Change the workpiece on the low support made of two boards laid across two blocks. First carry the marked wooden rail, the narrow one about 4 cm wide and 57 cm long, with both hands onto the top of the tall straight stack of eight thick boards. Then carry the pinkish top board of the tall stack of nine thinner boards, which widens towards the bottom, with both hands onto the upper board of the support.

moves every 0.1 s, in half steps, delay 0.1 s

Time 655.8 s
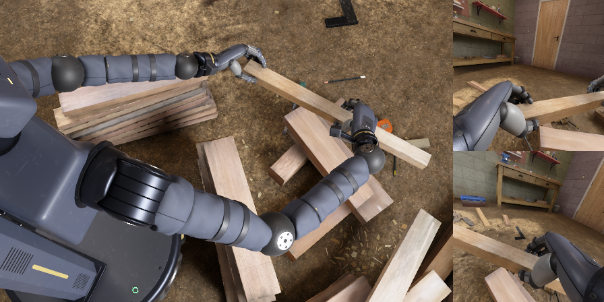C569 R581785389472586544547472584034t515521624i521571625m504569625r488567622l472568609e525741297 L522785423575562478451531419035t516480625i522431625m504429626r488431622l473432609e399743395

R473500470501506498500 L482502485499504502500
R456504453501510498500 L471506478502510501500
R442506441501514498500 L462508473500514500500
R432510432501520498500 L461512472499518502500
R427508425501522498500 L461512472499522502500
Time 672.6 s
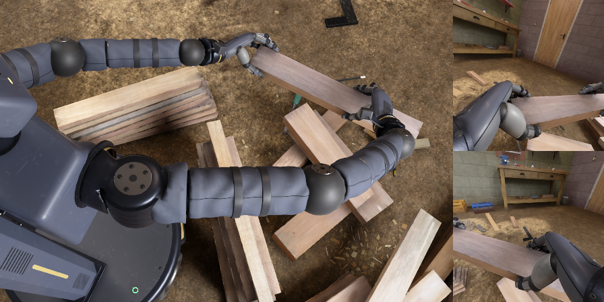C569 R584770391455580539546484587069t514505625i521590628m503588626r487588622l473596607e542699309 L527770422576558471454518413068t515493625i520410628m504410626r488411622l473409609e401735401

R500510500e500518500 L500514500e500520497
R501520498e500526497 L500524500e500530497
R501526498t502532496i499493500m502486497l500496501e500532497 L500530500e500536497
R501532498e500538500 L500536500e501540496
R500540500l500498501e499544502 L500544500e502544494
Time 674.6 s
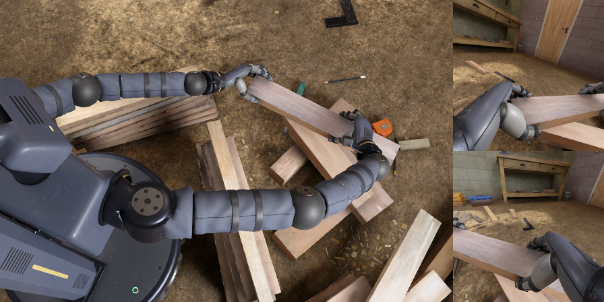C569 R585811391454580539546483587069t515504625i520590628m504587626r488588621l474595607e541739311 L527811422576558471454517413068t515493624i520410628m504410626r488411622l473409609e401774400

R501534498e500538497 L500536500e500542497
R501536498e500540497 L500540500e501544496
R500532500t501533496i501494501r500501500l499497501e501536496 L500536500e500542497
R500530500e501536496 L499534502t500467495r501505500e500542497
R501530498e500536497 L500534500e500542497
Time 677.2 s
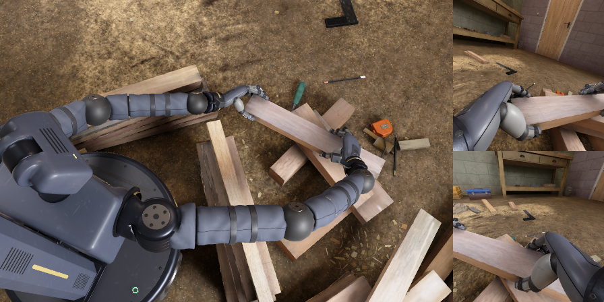C569 R584842391454580540547484587069t515503625i521588628m504586626r487588622l474594607e542771310 L527842422576558471454517413068t515493625i520410628m504410626r488411622l472409609e401806401

R501504498r500501500 L500506500t500495500i500501500m500503500r500501500l500501500
R500502500 L500504500t500501500i500499500m500499500r500499500l500499500e501500498
Lt499502500i500498500m500497500r500497500l500497499e501502498
Lt500502500i500497500m500496500r500496500
Lt500506500i500495499m500494500r500493500l501493497
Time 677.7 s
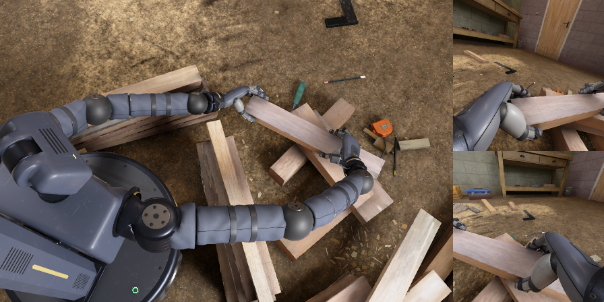C569 R584843391455580540547483587069t515503625i521588628m504586626r488588622l474594607e541772311 L527843422576558470453517413072t515496625i520408628m504408626r488410622l472409609e402805401

Lt500513499i500492498m500490499r500490500l501493497
Li500491498m500492500r500491500l500491495
Li500492498m500495500r500494500l500495497
Li501495499m500499500
Li501498500
R501498498 L500488500i500501500e498492509
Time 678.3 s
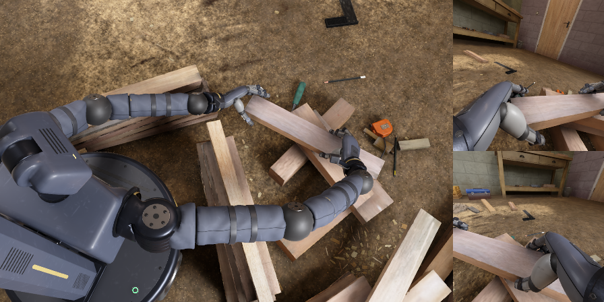C569 R584843391455580540547483587069t515503625i521588628m504586626r488588622l475594607e541772310 L527843422576558470453517413096t515509624i521397625m504397626r488398622l473401605e402805401

R500496500 L500472500e495482519
R500496500 L496450499e487472531
L490430499e478468539
R504496493500506500500 L483416496e468464544
R509494484500514500500 L472410492e463450553
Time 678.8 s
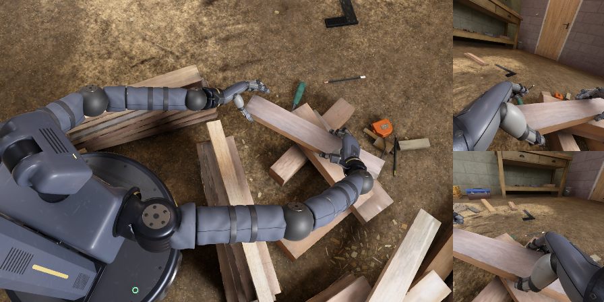C569 R584843391455580540547483587069t515503625i521588628m504586626r488588622l474594607e541771310 L526833422576558471453517413096t515509624i521398625m504398626r488397622l473401605e399800407

R516494472499522502500r500499500l498497501 L464412490e459446552
R519494461500530503500 L459422489e458454543
R522496456502536501500 L464440490e466468531
R520496454500536500500 L474458494e476480519
R519496456500536500500r500501500 L485476496e487488510
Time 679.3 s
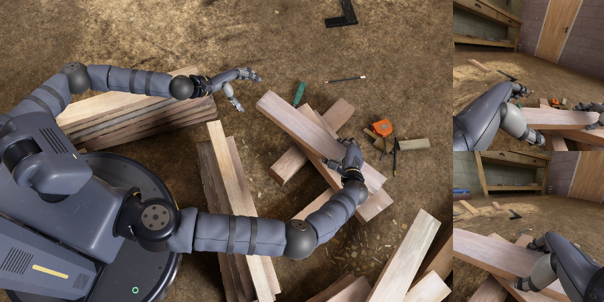C569 R589843383465580549565483574069t515503625i520588628m504586626r488588622l474594607e542768297 L517811419576558471453517413096t515509624i521398625m504398626r488397622l473401605e389789419

R518498460502534501500t500531497i501498500m500490498 Le495496503
R514500468502528501500t500514500i500499500m500495499l500499501
R511500475499520502500t500499500i500501500m500501500l500501500
R506500484499512502500t500498500i500502500m500502500r500501500l500502499
Rt501498500m500503500r500503500
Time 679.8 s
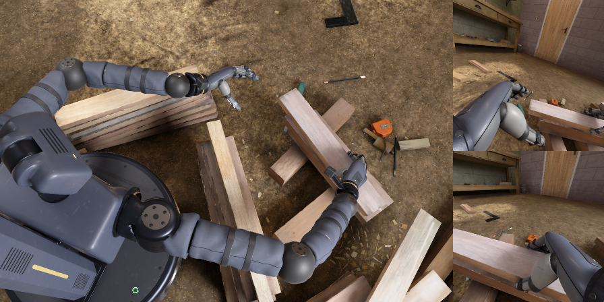C569 R593843375479580557582483554070t515502625i521588628m504587626r488588622l474594607e540766285 L515808419576558470453517413096t515509624i521398625m504398626r488397622l473401605e387787420

Rt501498500m500504500r500504500l499503499
Rt500491500i500506499m500514500r500510500l498507497
Rt500491499i500511497 Ll499497499
Rt500494499i500512497r500509500l498506497
Rt500499500i500510497m500503499l499502499
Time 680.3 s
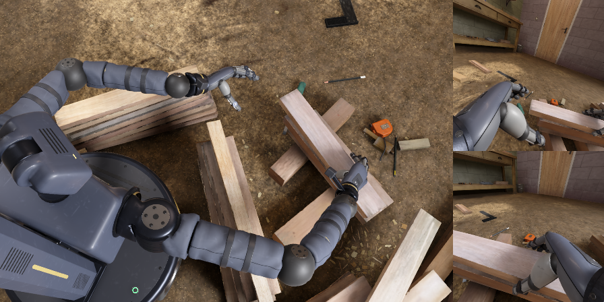C569 R594843373481580557584483551090t515492624i521595627m504599626r488598622l473600605e539766284 L515808419576558470453517413096t515509624i521398625m504398626r488397622l473401605e387787420

hold
Ri500502500
R499500502
hold
hold
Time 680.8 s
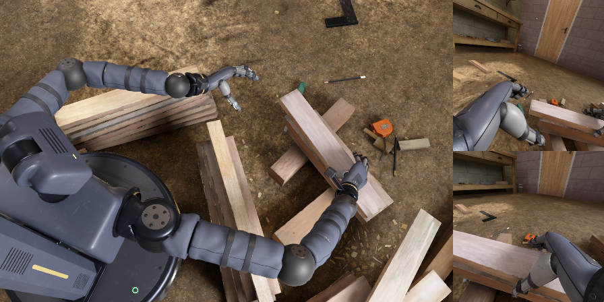C569 R594843373481580557584484551096t515491624i521602625m504602625r488602622l472602604e539766284 L515808419576558470453517413096t515509624i521398625m504398626r488397622l472398604e387787420

R500488500
R500472500
R500458497
R498454496
R498456496
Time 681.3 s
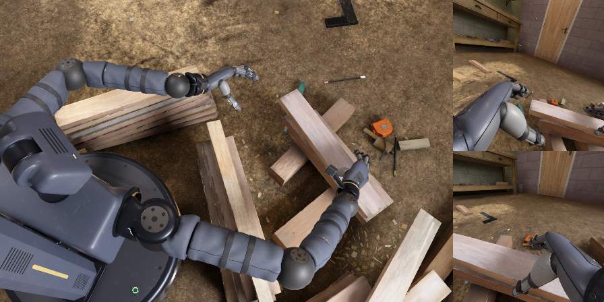C569 R594838373481580557584484551096t515491624i521602625m504602625r488602622l472602604e539764281 L515808419576558470453517413096t515509624i521398625m504398626r488397622l472398604e387787420

R497464495
R496474492
R498476493
R498478493
R496478492
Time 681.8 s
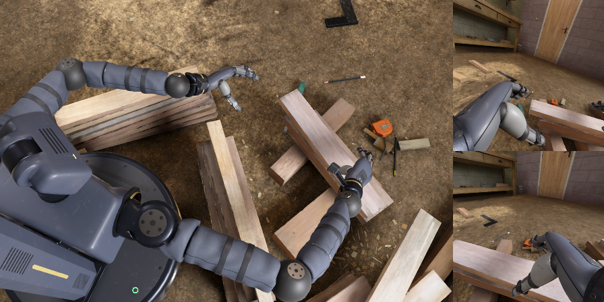C569 R593829371481580557584484551096t515491624i521602625m504602625r488602622l472602604e536764274 L515808419576558470453517413096t515509624i521398625m504398626r488397622l472398604e387787420

R496478492e495486488 Le500502500
R496476492e498478493 Le500502500
R493472489e495470491 Le500500500
R493460484e490464484
R493456481e487462481
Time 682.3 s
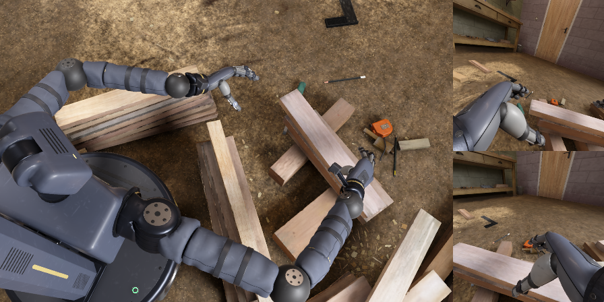C569 R592823369481580557584484551096t515491624i521602625m504602625r488602622l472602604e535760271 L515809419576558470453517413096t515509624i521398625m504398626r488397622l472398604e387788420

R491460482e489466483
R490470484e490470487
R495478488
R497492495
hold
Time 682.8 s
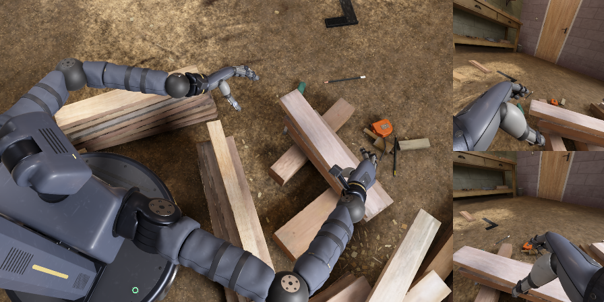C569 R590813364481580557584484551096t515491624i521602625m504602625r488602622l472602604e532751267 L515808419576558470453517413096t515509624i521398625m504398626r488397622l472398604e387787420

hold
hold
hold
R501500498
hold
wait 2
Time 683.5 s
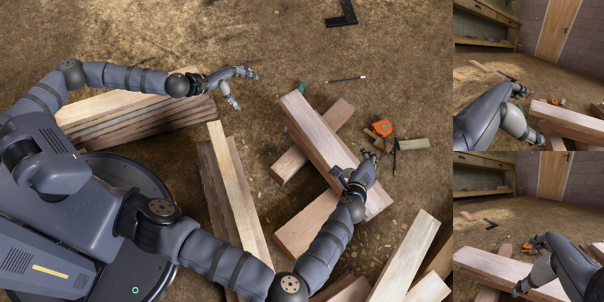C569 R590813364481580557584484551096t515491624i521602625m504602625r488602622l472602604e532751266 L515808419576558470453517413096t515509624i521398625m504398626r488397622l472398604e387788420

hold
hold
hold
hold
hold
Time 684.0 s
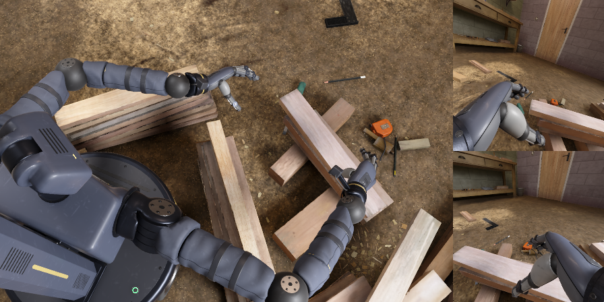C569 R590813364481580557584484551096t515491624i521602625m504602625r488602622l472602604e532751266 L515808419576558470453517413096t515509624i521398625m504398626r488397622l472398604e387788420

done
